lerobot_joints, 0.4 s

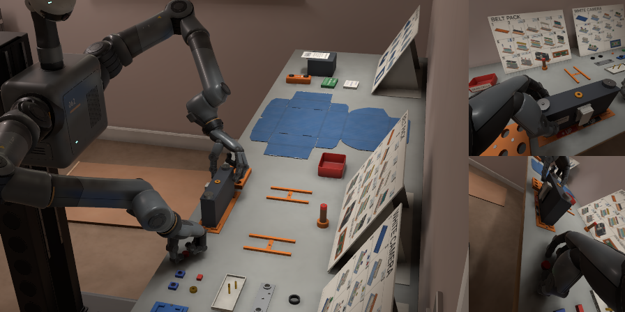R joints 46 91 -67 125 94 -32 -20, 487 -237 839, 0 0 -100, 53 85 0, 15, tips 18 25 107, 26 68 109, 6 44 75, -13 40 67. L joints 101 71 -111 117 -125 24 -78, 515 50 916, -2 -50 -86, -100 4 0, 47, tips 17 -13 124, 26 -77 125, 6 -77 125, -13 -42 58. Torso joints 612. Base. Camera 930 -1412 1789, -23 85 -47, 97 24 -3
{"right_j1.pos": 45.8, "right_j2.pos": 91.1, "right_j3.pos": -66.8, "right_j4.pos": 124.7, "right_j5.pos": 94.2, "right_j6.pos": -31.7, "right_j7.pos": -20.1, "right_grip.pos": 15, "right_thumb_x.pos": 17.6, "right_thumb_y.pos": 24.8, "right_thumb_z.pos": 107.4, "right_index_x.pos": 25.9, "right_index_y.pos": 68.0, "right_index_z.pos": 108.5, "right_middle_x.pos": 5.6, "right_middle_y.pos": 43.8, "right_middle_z.pos": 75.0, "right_ring_x.pos": -13.1, "right_ring_y.pos": 40.2, "right_ring_z.pos": 67.2, "left_j1.pos": 101.5, "left_j2.pos": 71.0, "left_j3.pos": -110.9, "left_j4.pos": 117.3, "left_j5.pos": -124.9, "left_j6.pos": 23.7, "left_j7.pos": -77.7, "left_grip.pos": 49, "left_thumb_x.pos": 16.7, "left_thumb_y.pos": -13.3, "left_thumb_z.pos": 123.8, "left_index_x.pos": 26.2, "left_index_y.pos": -76.6, "left_index_z.pos": 124.7, "left_middle_x.pos": 5.6, "left_middle_y.pos": -76.8, "left_middle_z.pos": 124.6, "left_ring_x.pos": -13.5, "left_ring_y.pos": -42.3, "left_ring_z.pos": 57.8, "t1.pos": 612.5, "forward.pos": 0.0, "left.pos": 0.0, "turn_left.pos": 0.0}

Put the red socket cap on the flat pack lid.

{"right_j1.pos": 45.8, "right_j2.pos": 91.0, "right_j3.pos": -66.8, "right_j4.pos": 124.6, "right_j5.pos": 94.1, "right_j6.pos": -31.6, "right_j7.pos": -20.1, "right_grip.pos": 8, "right_thumb_x.pos": 17.6, "right_thumb_y.pos": 29.8, "right_thumb_z.pos": 107.3, "right_index_x.pos": 25.9, "right_index_y.pos": 63.9, "right_index_z.pos": 108.5, "right_middle_x.pos": 5.6, "right_middle_y.pos": 43.7, "right_middle_z.pos": 74.3, "right_ring_x.pos": -13.1, "right_ring_y.pos": 40.2, "right_ring_z.pos": 67.3, "left_j1.pos": 101.5, "left_j2.pos": 70.9, "left_j3.pos": -110.9, "left_j4.pos": 117.2, "left_j5.pos": -124.8, "left_j6.pos": 23.7, "left_j7.pos": -77.8, "left_grip.pos": 57, "left_thumb_x.pos": 16.7, "left_thumb_y.pos": -11.0, "left_thumb_z.pos": 123.8, "left_index_x.pos": 26.9, "left_index_y.pos": -82.1, "left_index_z.pos": 124.7, "left_middle_x.pos": 5.6, "left_middle_y.pos": -81.5, "left_middle_z.pos": 124.5, "left_ring_x.pos": -13.3, "left_ring_y.pos": -40.7, "left_ring_z.pos": 65.8, "t1.pos": 612.3, "forward.pos": 0.0, "left.pos": 0.0, "turn_left.pos": 0.0}
